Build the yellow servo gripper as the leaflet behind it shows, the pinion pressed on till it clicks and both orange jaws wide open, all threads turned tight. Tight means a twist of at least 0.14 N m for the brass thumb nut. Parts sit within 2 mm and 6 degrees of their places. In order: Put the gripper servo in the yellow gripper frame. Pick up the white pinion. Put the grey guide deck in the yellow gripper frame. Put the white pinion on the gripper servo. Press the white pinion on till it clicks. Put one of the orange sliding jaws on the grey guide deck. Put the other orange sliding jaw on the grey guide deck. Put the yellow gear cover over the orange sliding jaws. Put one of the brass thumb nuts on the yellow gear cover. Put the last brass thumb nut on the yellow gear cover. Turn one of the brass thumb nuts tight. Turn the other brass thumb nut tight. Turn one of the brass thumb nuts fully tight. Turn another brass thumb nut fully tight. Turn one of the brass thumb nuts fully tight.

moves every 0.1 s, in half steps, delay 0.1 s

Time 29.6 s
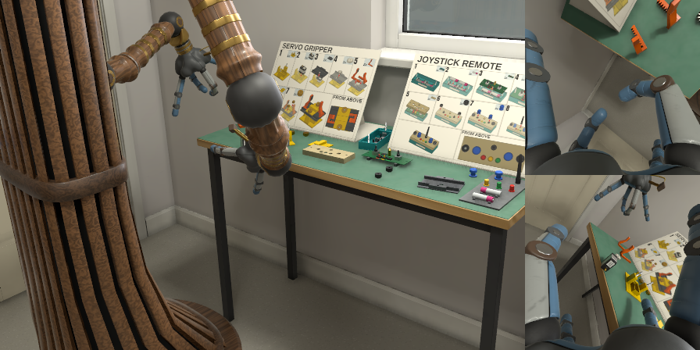C521 R483646681474515595596500527195t500392679i645500658m500608679r355500658e493573532 L446629776535591523554500416037t500528663i644500659m500472663r354500658e378587668

R496500506t500506500m500489500
R495500509t500504500m500489500
R495500509t500504500m500489500
R495500509t500505500m500489500
R495500509t500507500m500489500
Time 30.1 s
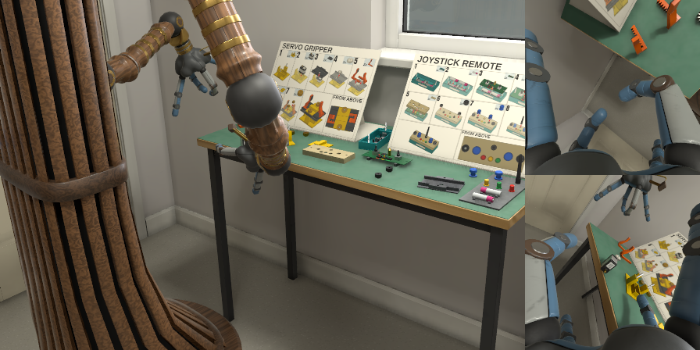C521 R482646684474514595596500527161t500408679i646500657m500589679r354500658e492574533 L446629776535591523554500416037t500528663i644500659m500472663r354500658e378587668

R495500509t500508500m500489500
R497500508t500508500m500489500
R497500508t500507500m500489500
R498498505t500507500m500488500
R497498503t500508500m500488500
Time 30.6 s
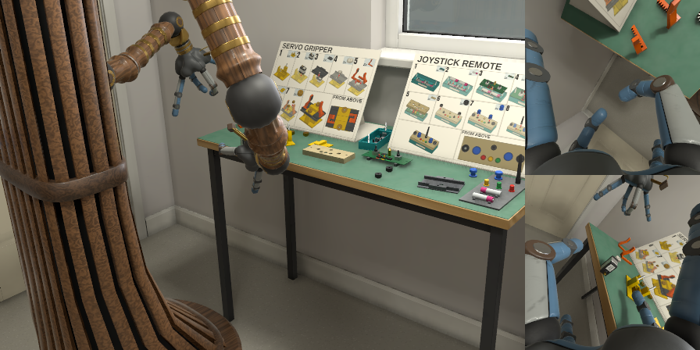C521 R482647686473515595596500527133t500420679i646500657m500572679r354500658e492575536 L446629776535591523554500416037t500528663i644500659m500472663r354500658e378587668

Rt500508500m500488500
Rt500509500m500488500
Rt500511500m500487500
Rt500512500m500487500
Rt500512500m500487500
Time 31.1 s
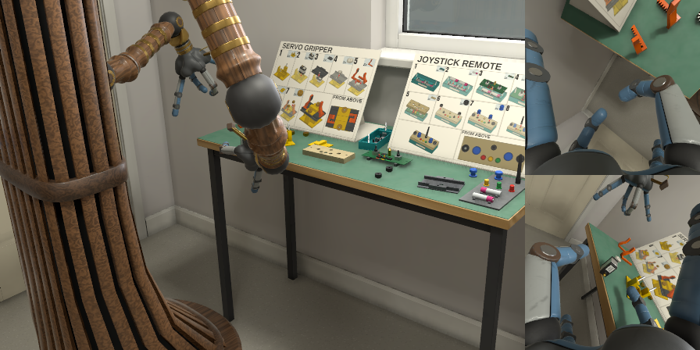C521 R482647687474515595596500527101t500433679i646500657m500554679r354500658e492575536 L446629776535591523554500416037t500528663i644500659m500472663r354500658e378587668

Rt500512500m500487500
Rt500513500m500487500
Rt500513500m500487500
Rt500513500m500488500
Rt500513500m500493499
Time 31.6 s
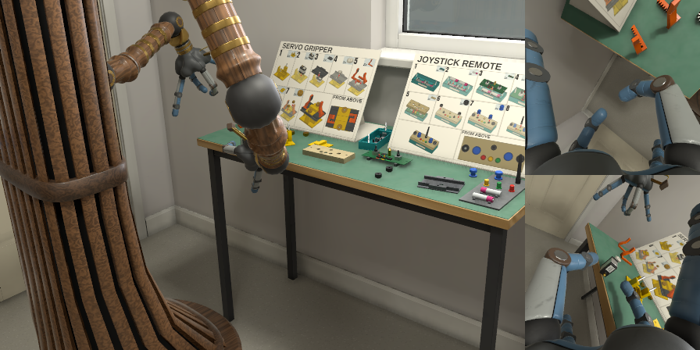C521 R482647687474515595596500527061t500454679i646500657m500535680r354500658e492575536 L446629776535591523554500416037t500528663i644500659m500472663r354500658e378587668

Rt500513500m500496499
Rt500504500m500497499
Rt500505497i497500503m500489495r503500503
Rt500503500i501500500m501500500r499500500
Rt500503499i500500501m500498499r501500500
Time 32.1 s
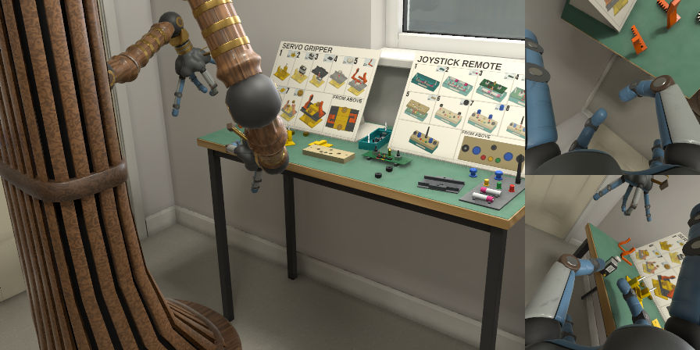C521 R482647687474515595596500527036t500469678i645500658m500524678r354500658e492575536 L446629776535591523554500416037t500528663i644500659m500472663r354500658e378587668

Rt500508497i497500503m500492496r502500502
Rt500501500i500500499m500503501r499500499
Rt500500501i501500499m500501500
Rt500503499i496500503m500496498r500500499
Rt500508496i492500506m500488494r505500504
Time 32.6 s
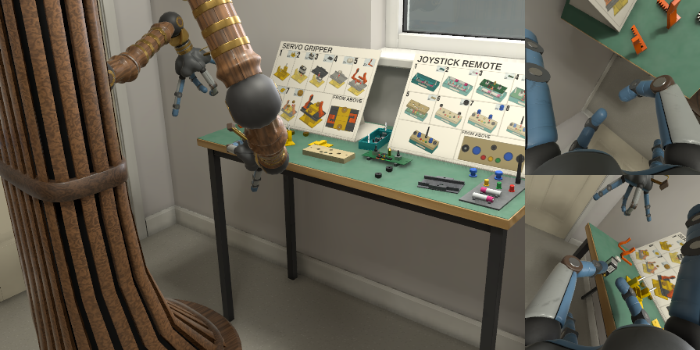C521 R482647687474515595596500527029t500474678i644500659m500522677r357500660e492575536 L446629776535591523554500416037t500528663i644500659m500472663r354500658e378587668

Rt500506497m500491496r508500506
Rt500495503i505500496m500510505r491500492
hold
hold
Rr495500496
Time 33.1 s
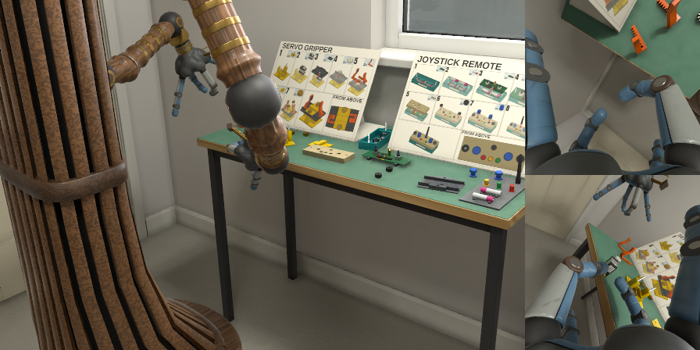C521 R482647687474515595596500527028t500475678i643500660m500522677r359500662e492575536 L446629776535591523554500416037t500528663i644500659m500472663r354500658e378587668

Ri501500499r497500497
Rr499500499
hold
hold
R498500501
R496500506
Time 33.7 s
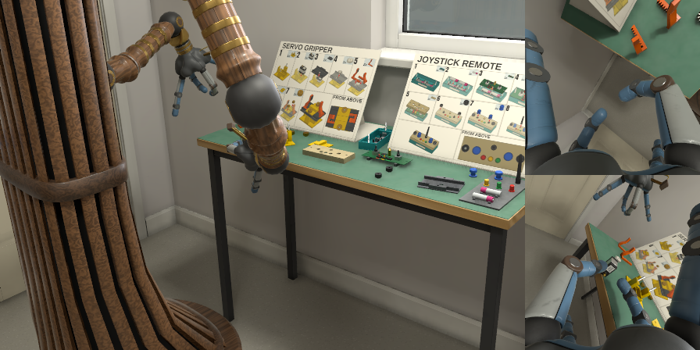C521 R482647687474515595596500527033t500473679i646500658m500526679r354500658e492575536 L446629776535591523554500416037t500528663i644500659m500472663r354500658e378587668

R493500514
R492502521
R493504523
R493502523
R491500519
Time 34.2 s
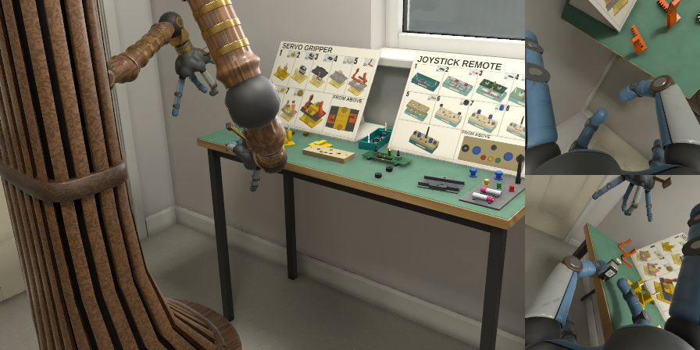C521 R480647692473514595596500527034t500473679i646500658m500526679r354500658e491576540 L446629777535591523554500416037t500528663i644500659m500472663r354500658e378587668

R493502514
R498502510
R498500505
R497498503
hold
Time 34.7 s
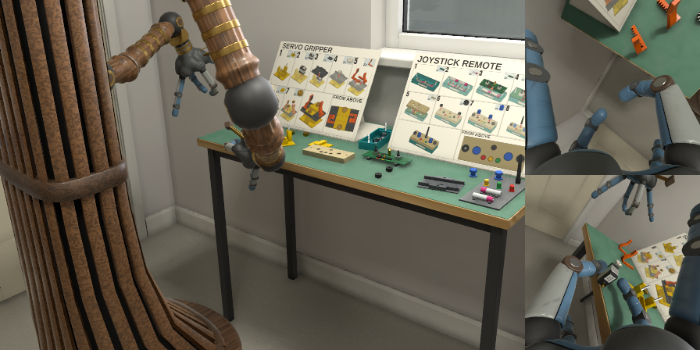C521 R479648695474515595596500527034t500473679i646500658m500526679r354500658e491577543 L446629777535591523554500416037t500528663i644500659m500472663r354500658e378587668

hold
Rt500501500m500499500
Rt500506500m500494500
Rt500512500m500489500
Rt500501499m500498499
Rt500507496i497500503m500489494r503500503
Rt500514492i492500506m500479488r506500505
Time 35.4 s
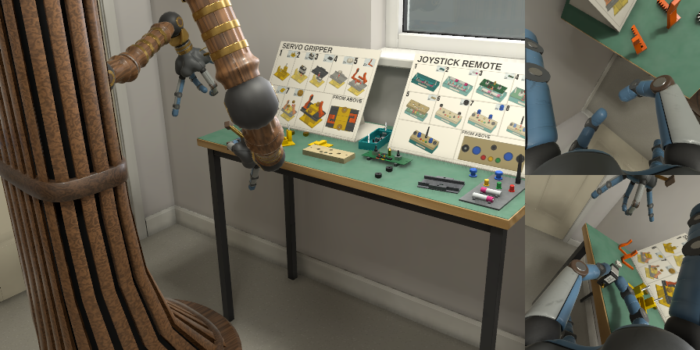C521 R479648696474515595596500527019t500481679i646500658m500519679r354500658e491577544 L446629777535591523554500416037t500528663i644500659m500472663r354500658e378587668

Rt500521489m500472483r507500506
Ri492500506m500474484r508500506
Rt500518490i492500506r508500506
Ri492500505r508500506
Ri492500505r508500505
